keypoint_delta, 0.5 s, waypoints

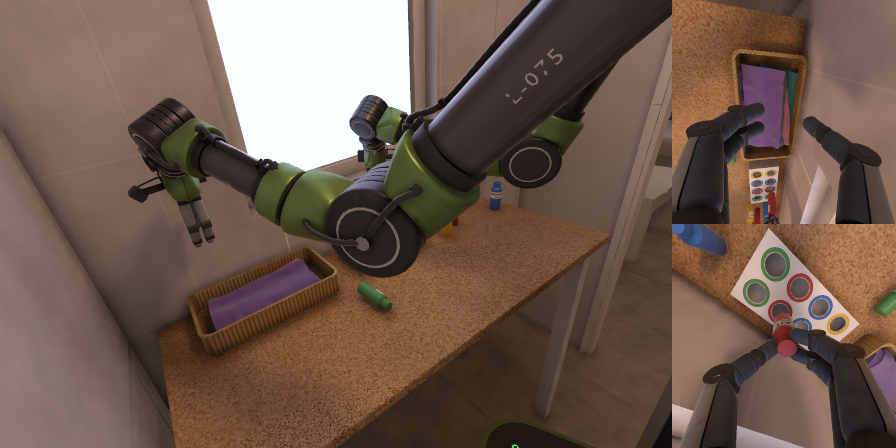R 67 358 840, -4 100 -3, -22 -4 -97, 11, tips 0 -14 144, 12 15 146, -12 13 146. L -315 269 573, -10 98 16, -52 -19 83, 42, tips 0 30 145, 12 -29 147, -12 -29 147. Base. Camera 517, -6 45 89, 99 13 0

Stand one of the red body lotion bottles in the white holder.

R508516504497499489502500510t500510496i500490496m500494497 L500500500502501496497499503t500500500i500500500m500500500 B500500500
